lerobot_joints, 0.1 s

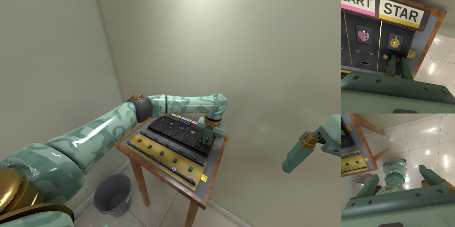R joints 126 39 -89 113 -106 121 -145, 418 -145 214, 0 0 -100, 0 -100 0, 110. L joints 97 19 -90 71 120 -106 85, 592 105 12, 0 0 -100, -1 -100 0, 14. Torso joints 263. Base. Head 32 34. Camera 173 48 434, 70 45 -55, 54 -84 0
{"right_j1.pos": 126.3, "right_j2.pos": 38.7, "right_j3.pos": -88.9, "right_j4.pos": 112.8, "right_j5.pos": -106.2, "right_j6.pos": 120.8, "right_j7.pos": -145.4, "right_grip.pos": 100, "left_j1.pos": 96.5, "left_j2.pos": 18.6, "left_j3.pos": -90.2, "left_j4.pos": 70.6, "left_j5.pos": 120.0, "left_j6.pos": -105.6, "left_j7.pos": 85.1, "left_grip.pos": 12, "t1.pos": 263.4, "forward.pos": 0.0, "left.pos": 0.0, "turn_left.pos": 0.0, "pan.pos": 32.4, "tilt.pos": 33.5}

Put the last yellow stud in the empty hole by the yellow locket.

{"right_j1.pos": 126.3, "right_j2.pos": 38.7, "right_j3.pos": -88.9, "right_j4.pos": 112.8, "right_j5.pos": -106.2, "right_j6.pos": 120.8, "right_j7.pos": -145.4, "right_grip.pos": 100, "left_j1.pos": 96.5, "left_j2.pos": 18.6, "left_j3.pos": -90.2, "left_j4.pos": 70.5, "left_j5.pos": 120.0, "left_j6.pos": -105.6, "left_j7.pos": 85.1, "left_grip.pos": 26, "t1.pos": 263.4, "forward.pos": 0.0, "left.pos": 0.0, "turn_left.pos": 0.0, "pan.pos": 32.3, "tilt.pos": 33.5}
